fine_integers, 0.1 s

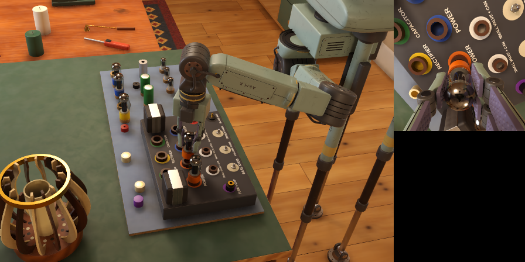R 632 255 143, 0 0 -100, -87 50 0, 30. Base. Camera 882 1125 952, -22 -73 -65, -97 24 6
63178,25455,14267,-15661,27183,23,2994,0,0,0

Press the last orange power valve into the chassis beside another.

63135,25360,13561,-15665,27175,6,0,-15,-11,1
